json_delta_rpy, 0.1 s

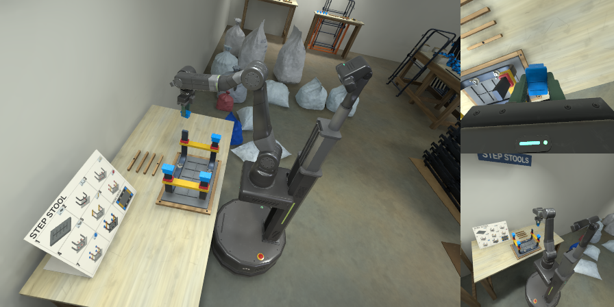R 556 -170 273, 0 0 -100, -26 -97 0, 33. Base. Camera 295 918 1047, -2 -73 -68, -98 -12 16

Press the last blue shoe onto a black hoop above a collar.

{"arm": {"position": {"x": -1.9, "y": 23.6, "z": 11.0}, "rotation": {"roll": -0.1, "pitch": 0.0, "yaw": 3.2}, "grip": 0.00}}
